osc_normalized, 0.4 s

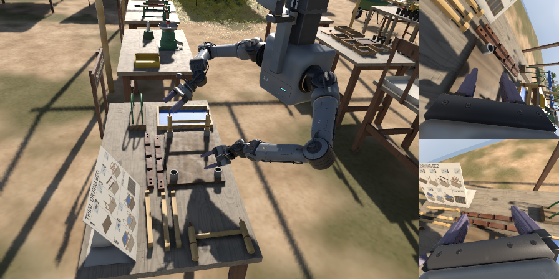R 544 -260 320, 82 0 -57, 0 -100 0, 94. L 487 48 147, 58 -56 -59, -5 -75 66, 50. Base. Camera 1066 1017 1079, -43 -70 -58, -87 48 6

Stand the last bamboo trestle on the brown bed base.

[0.000, 0.000, 0.000, 0.000, 0.000, 0.000, -1.00, 0.195, 0.558, 0.027, 0.339, -0.076, 0.070, -0.07, 0.000, 0.000, 0.000]
